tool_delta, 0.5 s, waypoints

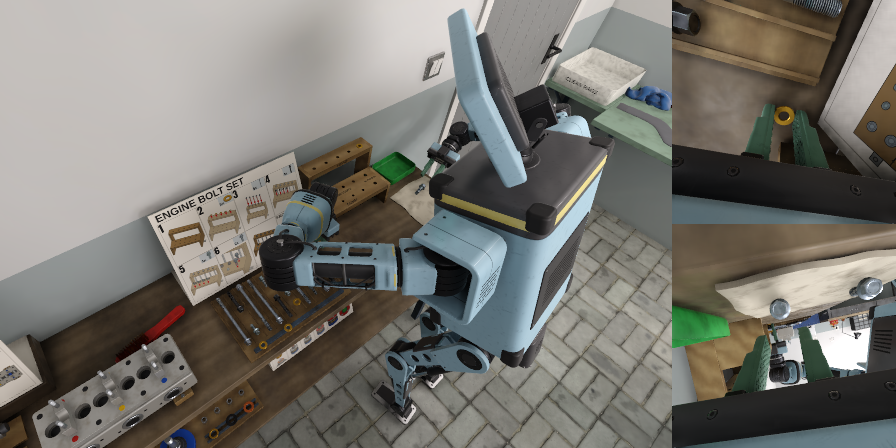R 404 947 1057, -59 42 -69, 76 -1 -65, 32. L 17 989 765, 1 100 1, -66 0 75, 21. Base. Camera 1002, 5 76 65, 100 -7 0

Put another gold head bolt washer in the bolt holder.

R500500500500500500500 L499491475500500500480 B500500500
